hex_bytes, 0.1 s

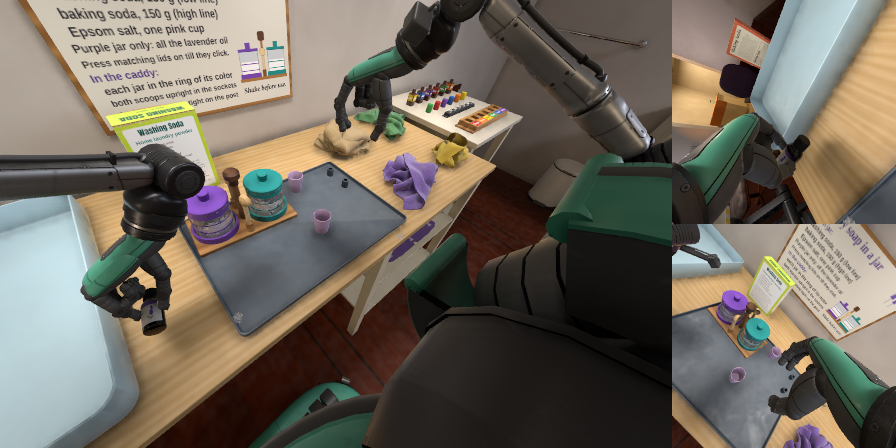R 62 201 433, 1 100 0, -84 0 55, 48, tips 15 15 124, 24 78 126, 6 78 125, -10 40 66, -22 39 59. L -256 380 151, 19 93 -33, 88 -1 48, 9, tips 15 -31 124, 15 -65 125, 6 -45 62, -10 -43 56, -22 -41 51. Base. Head -42 42. Camera 494, 6 73 68, 100 -9 0

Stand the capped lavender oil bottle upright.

8008008008008008007FE800800800800800800800800800800800800800800800800800800800800800FFF80080080080080080080080080080080080080080080077E7A4801800800
